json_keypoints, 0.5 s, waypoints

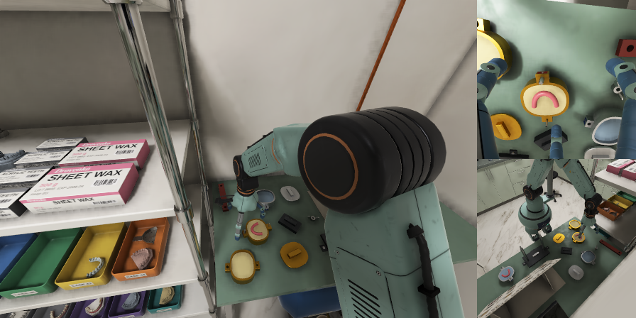R 456 114 81, -2 4 -100, 90 -43 -3, 136, tips 0 -76 147, 66 38 147, -66 38 147. Base. Camera 58 196 663, 79 -13 -60, -16 -99 0
{"arm": {"points": [457.6, 108.7, 200.8, 385.4, 147.5, 83.6, 525.7, 80.5, 78.3], "thumb": [0.0, -75.9, 146.9], "index": [65.7, 37.8, 146.7], "middle": [-65.6, 37.9, 147.0]}, "base": [0.0, 0.0, 0.000]}

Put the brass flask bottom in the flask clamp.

{"arm": {"points": [438.7, 59.0, 218.0, 367.5, 91.4, 98.2, 510.4, 28.8, 97.9], "thumb": [0.0, -76.0, 146.9], "index": [66.1, 37.9, 146.6], "middle": [-65.6, 38.0, 147.0]}, "base": [0.1, 0.0, 0.000]}
